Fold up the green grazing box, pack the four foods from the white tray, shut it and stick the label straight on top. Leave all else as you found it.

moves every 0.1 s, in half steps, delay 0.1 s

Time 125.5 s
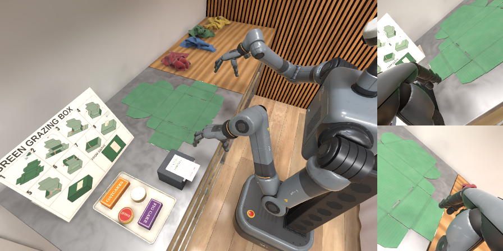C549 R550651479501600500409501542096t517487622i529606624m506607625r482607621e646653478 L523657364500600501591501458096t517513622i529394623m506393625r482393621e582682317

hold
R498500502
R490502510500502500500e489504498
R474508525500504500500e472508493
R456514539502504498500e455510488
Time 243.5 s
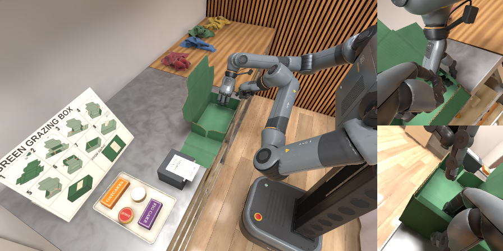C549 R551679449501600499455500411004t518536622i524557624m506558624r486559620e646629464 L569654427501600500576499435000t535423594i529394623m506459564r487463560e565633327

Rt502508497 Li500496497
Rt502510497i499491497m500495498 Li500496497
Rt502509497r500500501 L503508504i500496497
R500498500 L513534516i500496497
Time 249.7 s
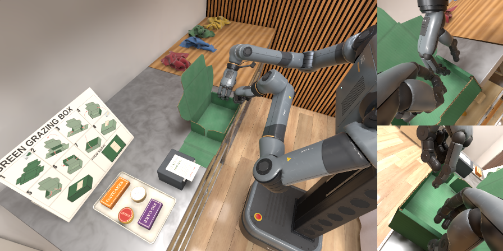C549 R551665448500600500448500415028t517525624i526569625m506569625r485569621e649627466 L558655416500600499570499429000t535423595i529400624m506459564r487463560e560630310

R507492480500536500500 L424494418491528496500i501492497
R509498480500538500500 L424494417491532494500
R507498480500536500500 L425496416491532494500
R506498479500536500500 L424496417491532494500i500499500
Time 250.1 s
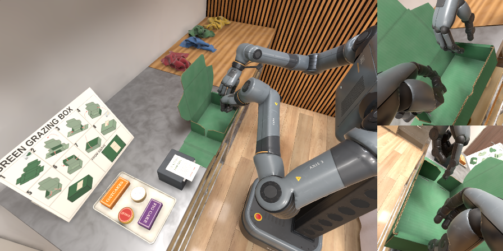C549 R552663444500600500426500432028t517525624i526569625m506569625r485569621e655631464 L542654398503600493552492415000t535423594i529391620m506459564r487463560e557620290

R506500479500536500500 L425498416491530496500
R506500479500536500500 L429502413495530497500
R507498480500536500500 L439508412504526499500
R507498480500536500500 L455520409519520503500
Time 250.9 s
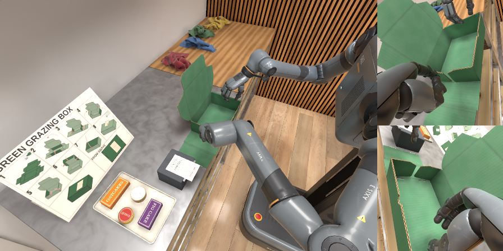C549 R554662435500600500403500477028t517525624i526569625m506569625r485569621e662638455 L521659364499600506522506403000t535423594i530390621m506459564r487463560e569603260

R507500480500536500500 L481538420536506508500
R505498481500536500500 L482538422536508508500
R506498479500536500500 L488530437530506507500
R506498479500536500500 L496516468517504503500
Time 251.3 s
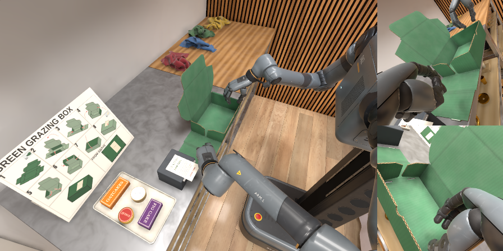C549 R556662431500600500400500504028t517525624i526569625m506569625r485569621e663643448 L517667348495594533516534407000t535423594i530390621m506459564r487463560e582601251

R507496480500536500500 L501504494504502501500
R505498483500536500500
R503500485500530500500
R502500489
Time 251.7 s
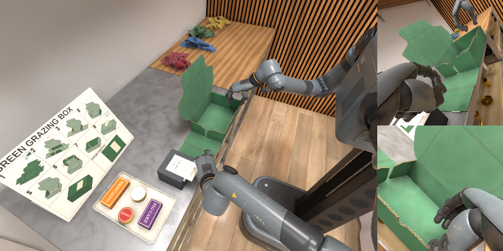C549 R557661427499600500405500531028t517525624i526569625m506569625r485569621e661647440 L517668344493591540514541410000t535423594i530390621m506459564r487463560e587607251

R501500496500504498500
hold
hold
hold
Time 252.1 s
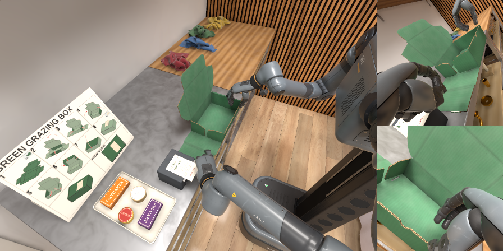C549 R557661426500600499407500538028t517525624i526569625m506569625r485569621e660647438 L517668344493591540514541410000t535423594i530390621m506459564r487463560e587607251

hold
R504498499
hold
hold
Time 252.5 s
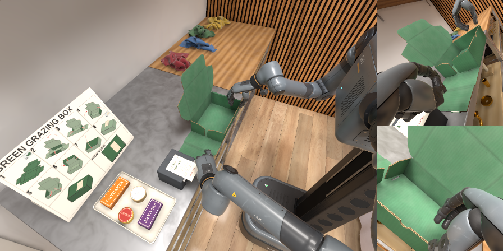C549 R558661426500600499407500538028t517525624i526569625m506569625r485569621e660647438 L517668344493591540514541410000t535423594i530390621m506459564r487463560e587607251

hold
R501528496t500505500i500496500m500496500r500497500
R503554493502502500500t500506500i500495500m500494500r500495500
R505564493502504500500
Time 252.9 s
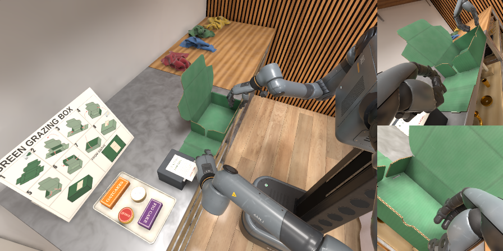C549 R558664425500600500407500538024t517527624i525567625m506567625r486568621e661648438 L517668344493591540514541410000t535423594i530390621m506459564r487463560e587607251

R505560493t500505500i500495500m500494500r500495500
R503538495t500505500i500495500m500494500r500495500
R502514500t500505500i500495500m500494500
Rt500505500i500495500m500494500r500495500
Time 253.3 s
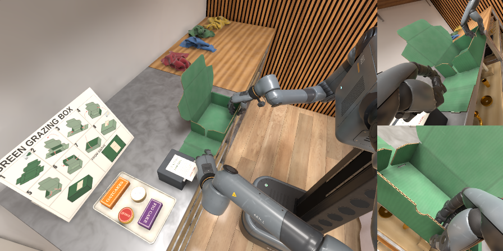C549 R559674424500600500408500539009t517534624i525560625m506559625r486561621e666648436 L517668344493591540514541410000t535423594i530390621m506459564r487463560e587607251

R500500500t500505500i500495500m500494500r500495500
Rt500505500i500495500m500494500r500495500
R502500500t500506500i499495500r500495500
R511500494t501506498i500497499m500498499r501494500
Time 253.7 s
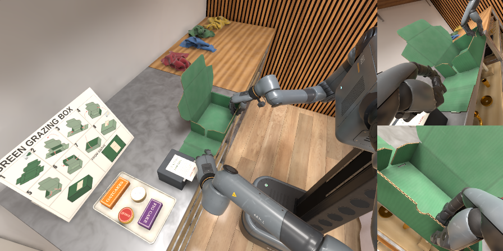C549 R559674424500600500408500539001t517537624i524556625m506554626r487556621e666648436 L517668344493591540514541410000t535423594i530390621m506459564r487463560e587607251

R524500489500498500500t502517493i499491496m500494496r501494500
R532500488t504528486i499485492m500491494
R530500488500498500500t504531484i499483491m500490494r500495498
R517500491i499483492m500490495r500495498
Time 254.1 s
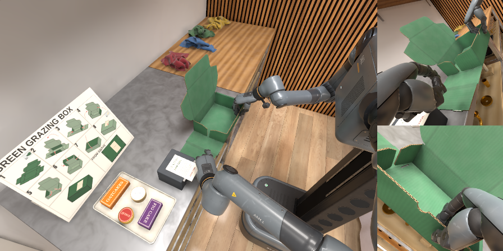C549 R564674422500600500408500538000t517540623i524555624m506553624r487551621e670648435 L517668344493591540514541410000t535423594i530390621m506459564r487463560e587607251

R506500497t504529485
hold
Ri499482492
hold
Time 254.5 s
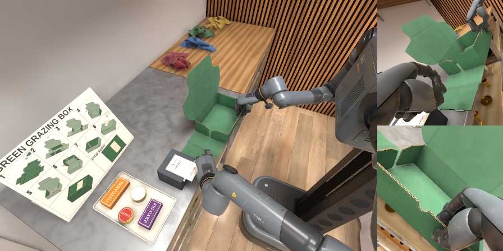C549 R565674421500600500407500538000t517540623i524555624m506553624r487550621e672648435 L517669344493591540514541410000t535423594i530390621m506459564r487463560e587607251

R503500504500496500500
R503500506500490500500
R503500508500488500500
R503500508500490500500
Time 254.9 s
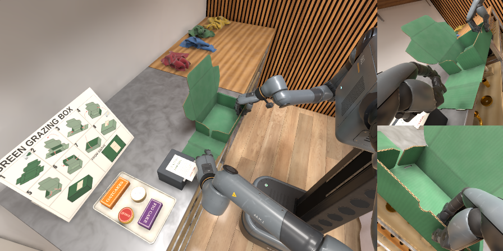C549 R566674422500600500406500534000t517540623i524555624m506553624r487550621e673647436 L517668344493591540514541410000t535423594i530390621m506459564r487463560e587607251

hold
R502500502
hold
hold
R506500497 L539520479508488501500
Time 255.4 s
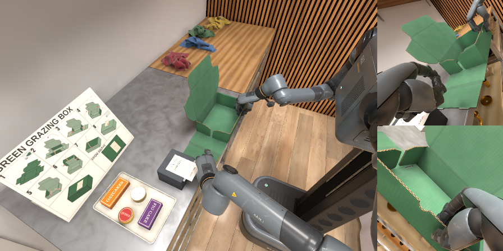C549 R566674423500600500405500531000t517540623i524555624m506552624r487549621e674647438 L517668344493591540514541410000t535423594i530390621m506459564r487463560e587607251

R509500494 L576540458515478503500
R511498494 L588556449520474507500
L579568453524476508500
L555590467528484507500e617594551
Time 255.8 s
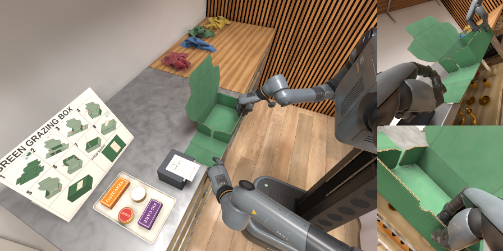C549 R567674422500600500405500531000t517540623i524555624m506552624r487549621e675646438 L529675338486587547524549416000t535423594i530390621m506459564r487463560e605611247

L532606484528490507500e573600576
Rt504529486r500496498 L514608499520496507500e529586578
L503602508511498504500e496566568
L486578523e471548552
